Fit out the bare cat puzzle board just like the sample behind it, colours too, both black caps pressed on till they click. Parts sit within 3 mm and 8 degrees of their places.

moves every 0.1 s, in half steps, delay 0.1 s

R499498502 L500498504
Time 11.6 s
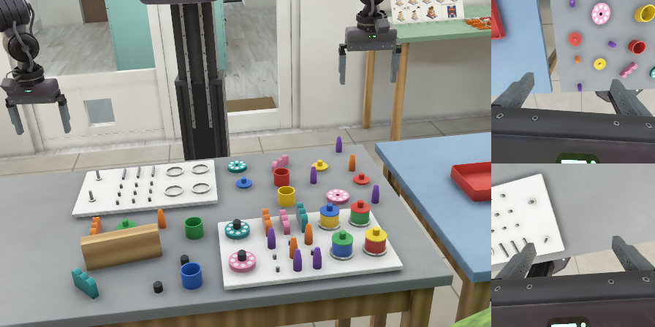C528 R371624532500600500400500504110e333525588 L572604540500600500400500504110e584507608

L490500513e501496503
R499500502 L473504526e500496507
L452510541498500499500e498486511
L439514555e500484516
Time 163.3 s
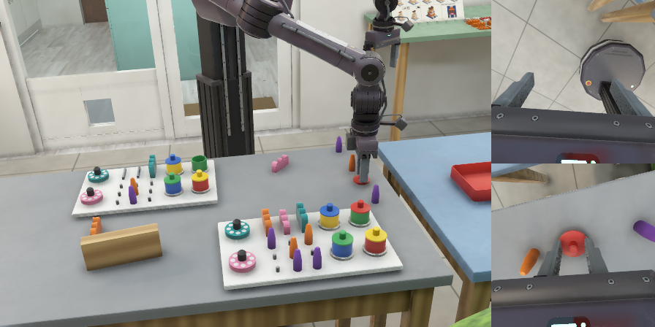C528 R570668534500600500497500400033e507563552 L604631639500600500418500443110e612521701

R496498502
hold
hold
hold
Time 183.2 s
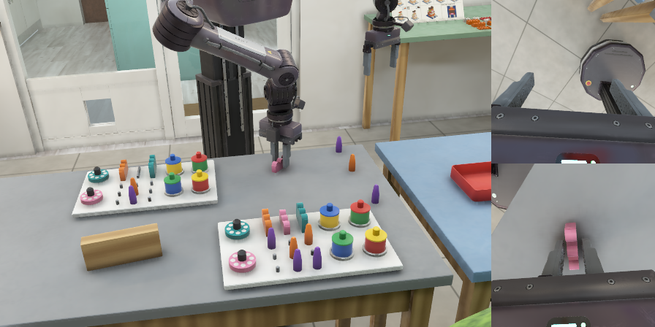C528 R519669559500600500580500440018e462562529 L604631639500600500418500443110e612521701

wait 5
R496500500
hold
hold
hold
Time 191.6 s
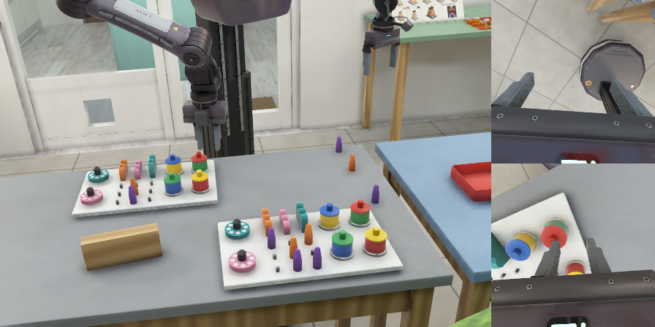C528 R474650551500600500598500479037e409545542 L604631639500600500418500443110e612521701

R602500501500520500500
R602500501500520500500e615518457
R601498502500522500500e613514467
R602498501498522499500e608514479
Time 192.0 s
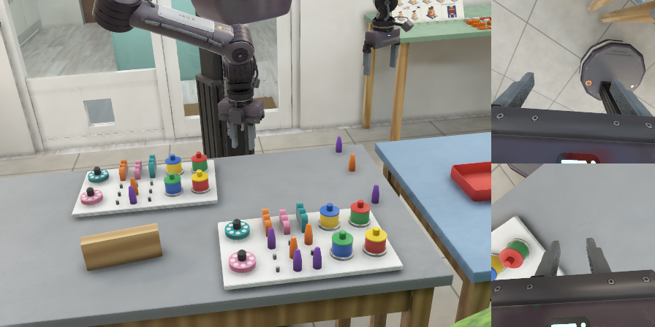C528 R497650551500600500593500464037e433550530 L604631639500600500418500443110e612521701

R602498501498520499500
R600498500500520500500
R600498500501520498500
R600498500501520498500
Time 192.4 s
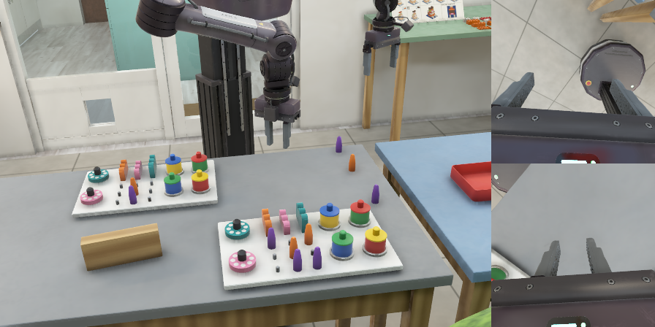C528 R520650551499600500586500449037e456553527 L604631639500600500418500443110e612521701

R600500500498518499500
R600502500498518499500e601496523
R600502500500518500500e604484529
R600506497498516499500
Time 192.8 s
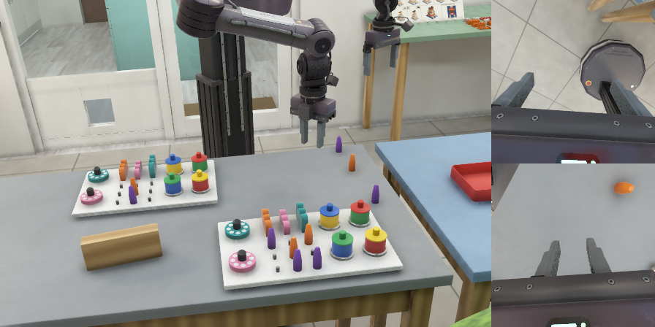C528 R543650551500600500578500437037e477555531 L604631639500600500418500443110e612521701

R599512499499514497500
R579518501501512498500
R551526500498508499500
R524522498498504499500
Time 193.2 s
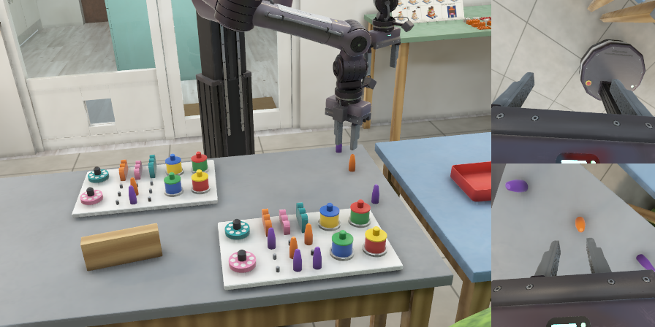C528 R564653551500600501570501429037e497556540 L604631639500600500418500443110e612521701

R505508499
hold
hold
hold
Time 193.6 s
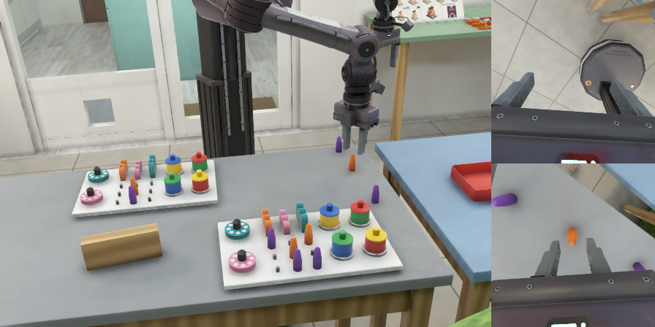C528 R568656550500600500569500428037e500557543 L604631639500600500418500443110e612521701

hold
hold
hold
R495498501
hold
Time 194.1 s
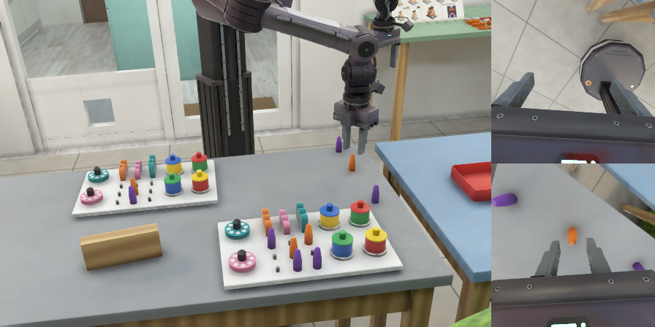C528 R568656550500600500569500428037e500557543 L604631639500600500418500443110e612521701

hold
R497504501
R496526500
R496550500
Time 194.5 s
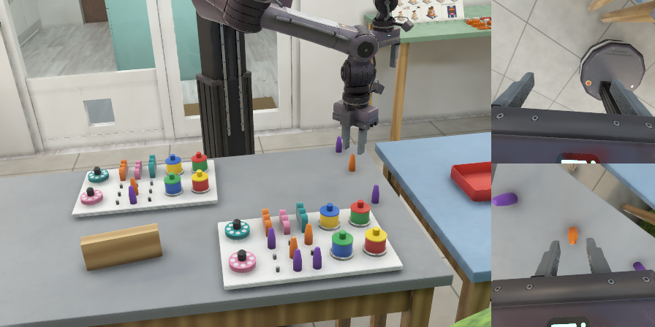C528 R567657550500600500569500428037e500558543 L604631639500600500418500443110e612521701

R496558500
R497550501
R497528501
hold
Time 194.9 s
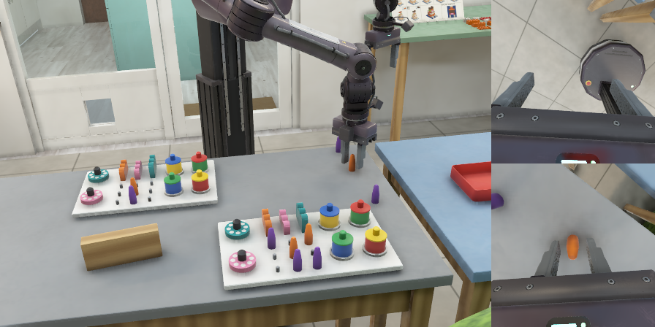C528 R567668550500600500569500428037e502564547 L604631639500600500418500443110e612521701

R497498501
R496498500500502500463
hold
hold
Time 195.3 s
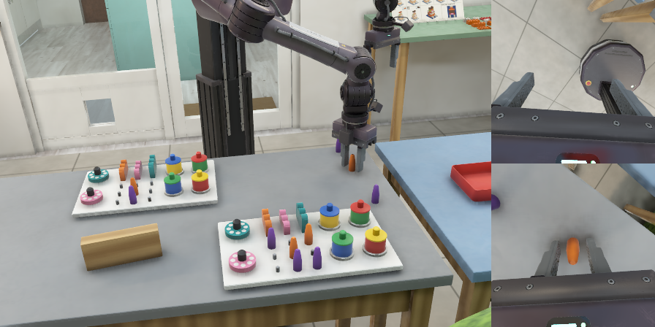C528 R567669550500600500569500427037e502564548 L604631639500600500418500443110e612521701

hold
hold
hold
hold
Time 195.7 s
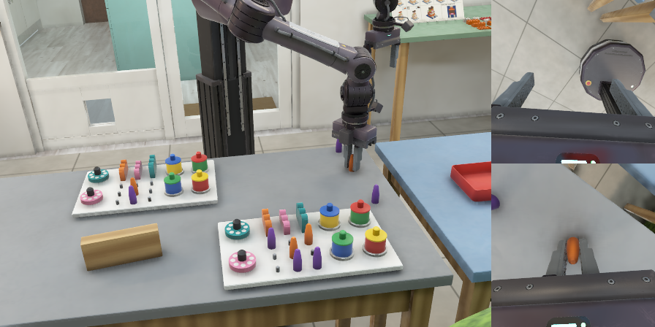C528 R567669550500600500568500427017e502564548 L604631639500600500418500443110e612521701

hold
R497472501
R490444501
R466426498e466456456
R440424495
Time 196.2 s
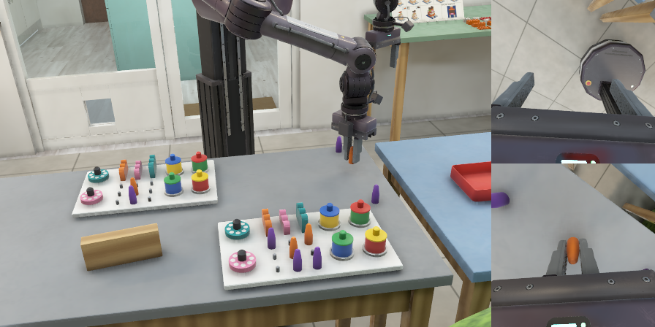C528 R566661550500600500568500427017e500561545 L604631639500600500418500443110e612521701

R419438491
R401458490
R392474489
R390486490
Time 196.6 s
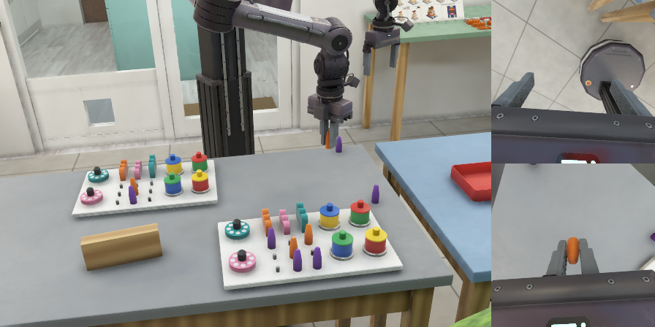C528 R547649548500600500568500427017e484554533 L604631639500600500418500443110e612521701

R391494491
R391498491500500500500
R390500490e400488491
R390500490e399480498
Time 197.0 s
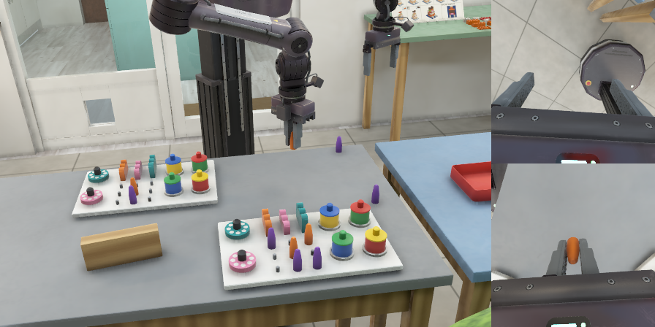C528 R524648546500600500568500427017e461552527 L604631639500600500418500443110e612521701

R391500488
R391500488
R390500490
R391500488
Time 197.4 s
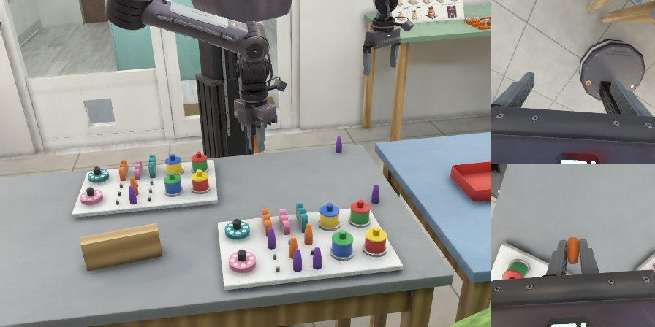C528 R500648543500600500568500427017e437548529 L604631639500600500418500443110e612521701

R390500490
R392500489
R392500489
R391500491
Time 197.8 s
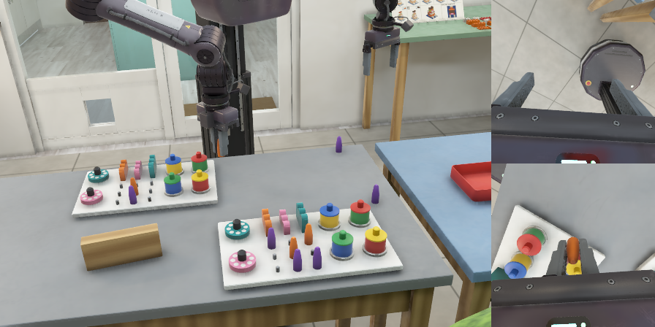C528 R476648540500600500568500427017e413545539 L604631639500600500418500443110e612521701

R391500491
R392500489
R392500489
R394506490e452480576
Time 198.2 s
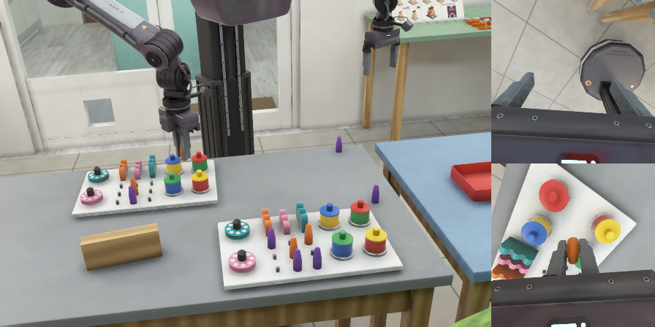C528 R452648538500600500568500427017e395539557 L604631639500600500418500443110e612521701

R403526491e468488558
R416546492
R448552494
R481550500
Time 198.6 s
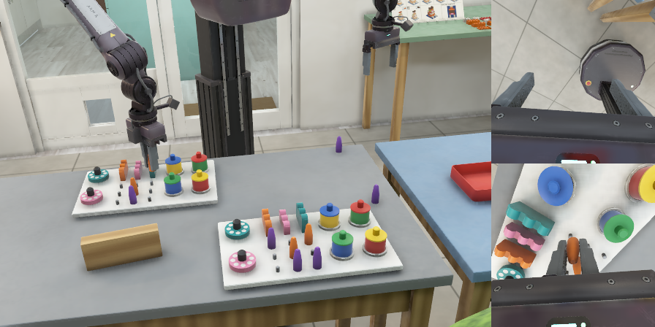C528 R432656536500600500568500427017e387536569 L604631639500600500418500443110e612521701

R497530501
R499508502
hold
hold
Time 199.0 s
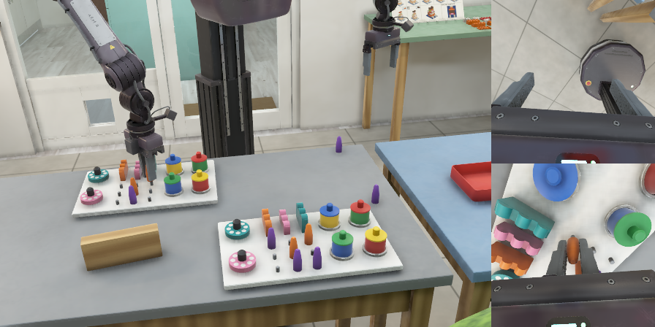C528 R431661535500600500568500427017e389537566 L604631639500600500418500443110e612521701

hold
hold
R503498499
R504498500
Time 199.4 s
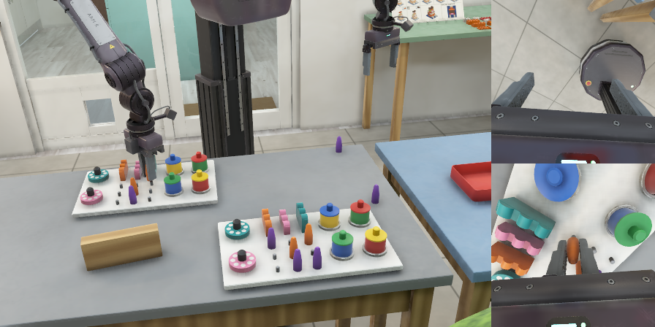C528 R431661536500600500568500427017e389537566 L604631639500600500418500443110e612521701

hold
R501500503
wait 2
R499500502
R499502502
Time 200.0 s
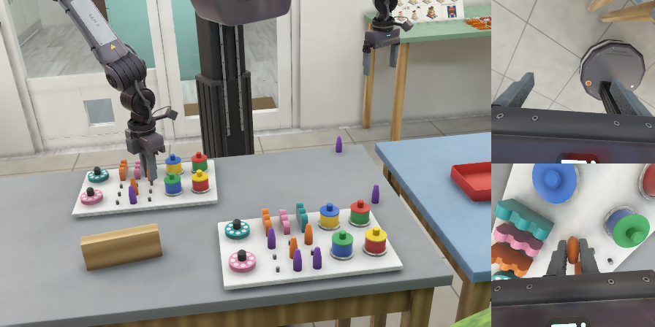C528 R432661535500600500568500427017e389537565 L604631639500600500418500443110e612521701

R498504503
R498506503
R499508502
R502508501
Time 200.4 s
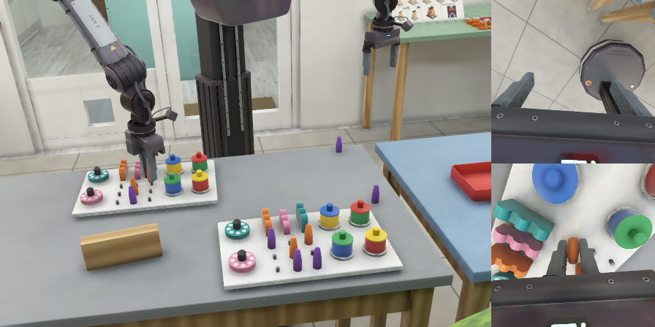C528 R432662536500600500568500427017e390537565 L604631639500600500418500443110e612521701

R501508503
R499508502
R499508502
R502506501
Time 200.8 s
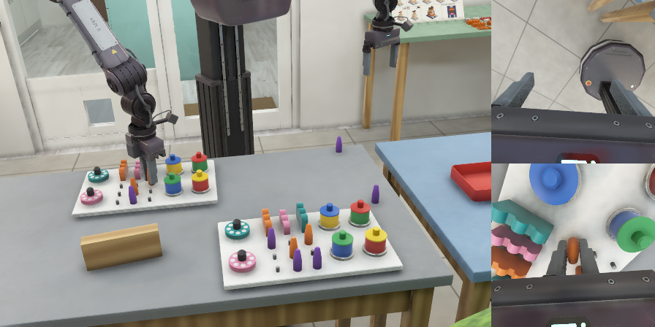C528 R432664536500600500568500427017e391538563 L604631639500600500418500443110e612521701

R502504501
R499502502
hold
hold
R499500502
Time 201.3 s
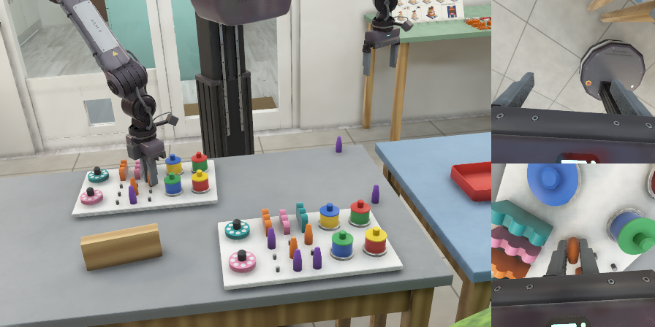C528 R432665536500600500568500427017e391538562 L604631639500600500418500443110e612521701

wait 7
R499498502500500500513
hold
hold
hold
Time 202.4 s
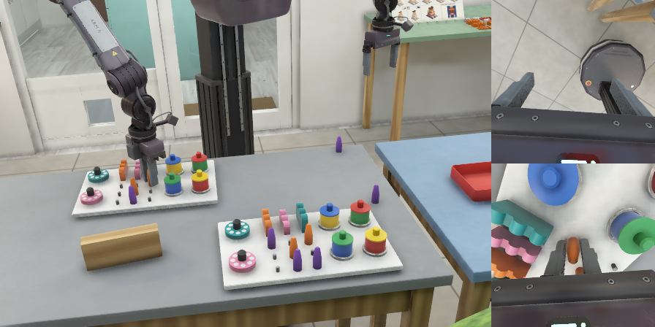C528 R432665536500600500568500427028e391538562 L604631639500600500418500443110e612521701

R499494502
R502472501
R505448503
R518432509
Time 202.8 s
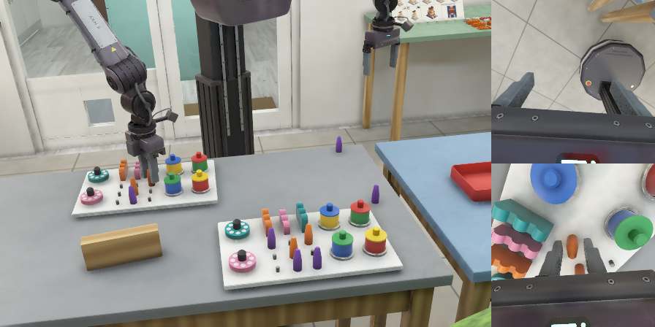C528 R432661535500600500568500427030e390537564 L604631639500600500418500443110e612521701

R539432516500500500503
R569452525
R591478531500500500504
R603492534
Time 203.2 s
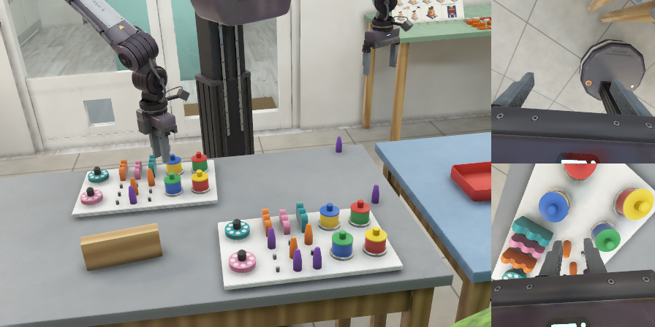C528 R443649540500600499568499427030e388536568 L604631639500600500418500443110e612521701

R602496536502500501506
R601498537
R601498537
R601498537e590528416
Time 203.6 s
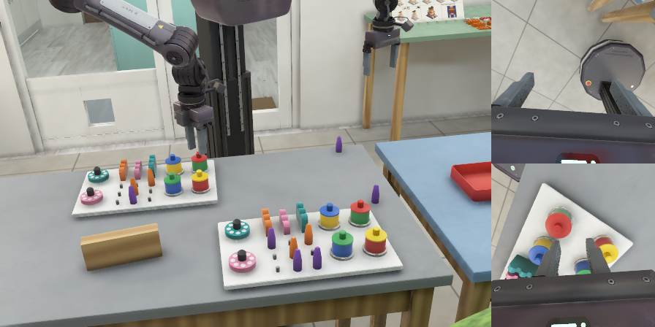C528 R466649547500600500568500427036e399542551 L604631639500600500418500443110e612521701

R601498535e603524422
R600500532e614522431
R601500535
R601498537
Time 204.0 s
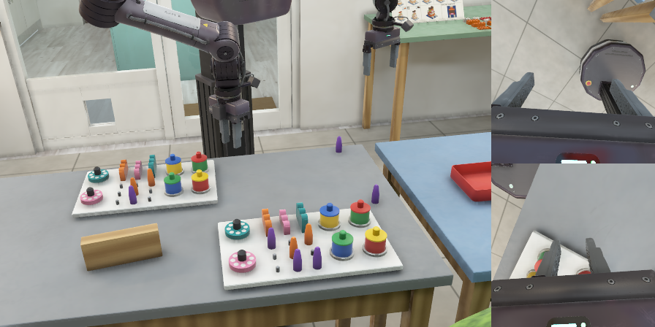C528 R489649554500600500569500427036e422547534 L604631639500600500418500443110e612521701

R601498537
R599500536
R599500536e620510490
R601498535e625490498
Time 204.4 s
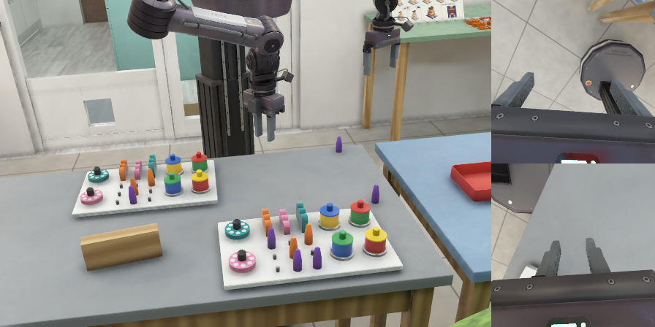C528 R511649562499600500568501427036e449554527 L604631639500600500418500443110e612521701

R599498534e618494510
R601498535e614490520
R598500535e609486528
R599500534e599494536
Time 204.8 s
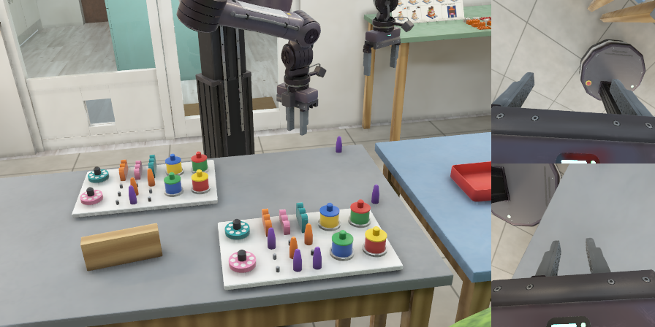C528 R534649569499600500568501427036e476552530 L604631639500600500418500443110e612521701

R596506534e590508545
R594514533e583516552
R587520529e575514554
R563528524e556518547
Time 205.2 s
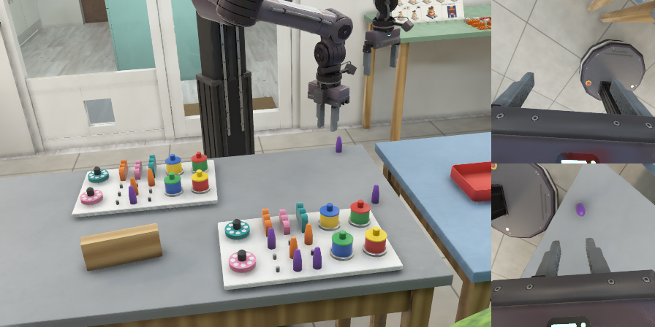C528 R556651577499600500568501427036e496553539 L604631639500600500418500443110e612521701

R537530513
R513520505499500497500
hold
hold
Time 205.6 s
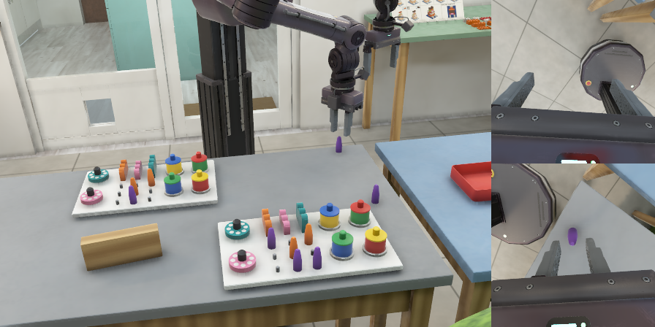C528 R563656579500600500568500427036e505556547 L604631639500600500418500443110e612521701

hold
hold
hold
hold
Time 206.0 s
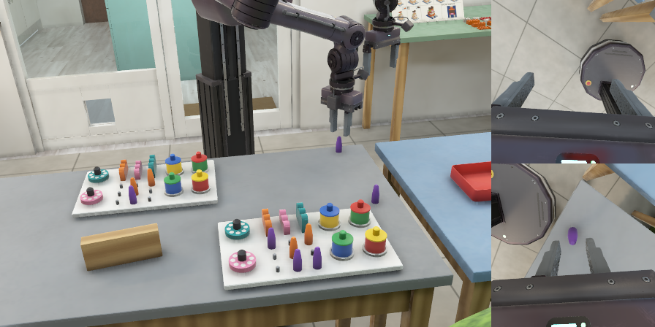C528 R563656579500600500568500427036e504556547 L604631639500600500418500443110e612521701

R496498500
hold
hold
R497502501
R496526500
